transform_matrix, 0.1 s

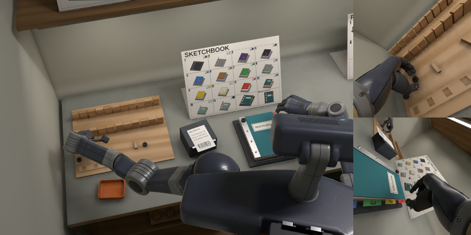R 659 27 97, 38 41 -83, 4 89 45, 9, tips 15 30 124, 15 64 126, 6 44 74, -10 40 66, -21 39 60. L 368 763 29, 0 0 -100, -94 -35 0, 29, tips 15 -25 124, 24 -69 125, 6 -69 125, -10 -40 66, -21 -39 60. Base. Camera -494 141 1422, 61 18 -77, 23 -97 -4
right matrix: -0.924 0.038 0.381 0.659 0.205 0.890 0.407 0.027 -0.324 0.454 -0.830 0.097; gripper: 0.009; thumb: 0.015 0.030 0.124; index: 0.015 0.064 0.126; middle: 0.006 0.044 0.074; ring: -0.010 0.040 0.066; little: -0.021 0.039 0.060
left matrix: 0.348 -0.938 -0.002 0.368 -0.938 -0.348 -0.001 0.763 0.001 0.002 -1.000 0.029; gripper: 0.029; thumb: 0.015 -0.025 0.124; index: 0.024 -0.069 0.125; middle: 0.006 -0.069 0.125; ring: -0.010 -0.040 0.066; little: -0.021 -0.039 0.060
base: 0.000 0.000 0.000

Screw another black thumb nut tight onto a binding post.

right matrix: -0.924 0.038 0.381 0.659 0.205 0.890 0.408 0.027 -0.324 0.455 -0.830 0.097; index: 0.016 0.064 0.126
left matrix: 0.349 -0.937 -0.001 0.368 -0.937 -0.349 0.000 0.763 -0.001 0.001 -1.000 0.024; thumb: 0.016 -0.025 0.124; index: 0.024 -0.068 0.126; middle: 0.007 -0.068 0.125; little: -0.022 -0.039 0.059
